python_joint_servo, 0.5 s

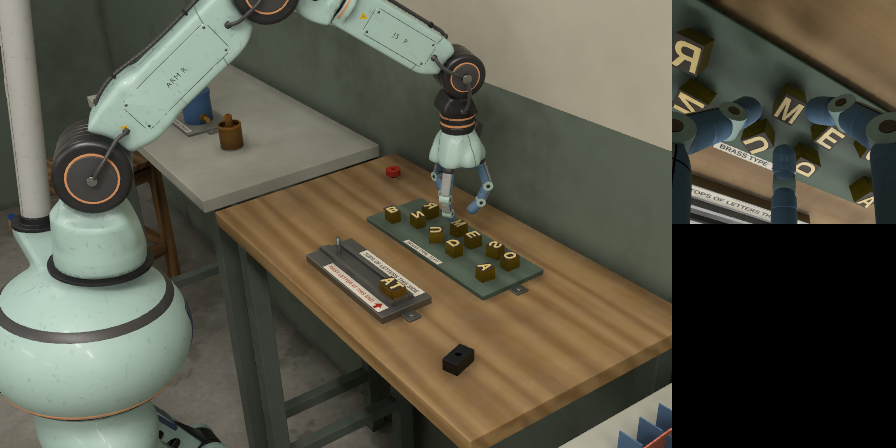R joints 19 38 81 3 54 70, 535 -184 64, -1 1 -100, -1 -100 -1, 36, tips 0 -26 147, 22 13 147, -22 13 147. Torso joints 269. Base. Camera -289 -1203 756, 43 76 -48, 85 -53 -8
arm.servo_j([0.325, 0.658, 1.411, 0.059, 0.948, 1.224])
arm.gripper.move(0.036)
arm.move_thumb(0.000, -0.026, 0.147)
arm.move_index(0.022, 0.013, 0.147)
arm.move_middle(-0.022, 0.013, 0.147)
torso.move(0.269)
base.move(0.000, 0.000, 0.000)

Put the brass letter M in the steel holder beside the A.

arm.servo_j([0.321, 0.665, 1.414, 0.051, 0.934, 1.231])
arm.move_index(0.023, 0.013, 0.147)
arm.move_middle(-0.023, 0.013, 0.147)
